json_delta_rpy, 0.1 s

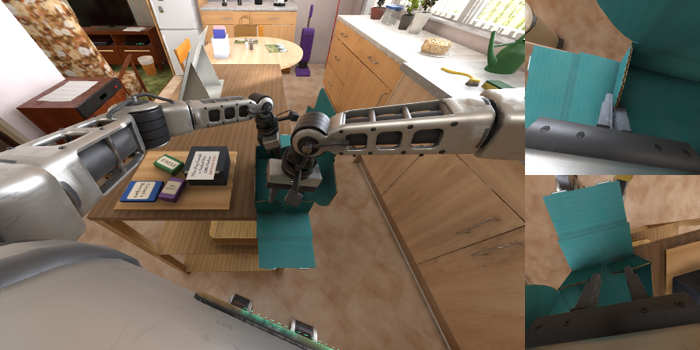R 357 57 916, -5 16 -99, -33 93 16, 42. L 567 117 858, 11 -31 -94, -94 -33 0, 3. Base. Head 19 50. Camera 110 25 1307, 60 21 -77, 33 -95 0

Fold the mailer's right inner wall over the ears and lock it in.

{"right": {"grip": 0.42}, "left": {"grip": 0.00}}
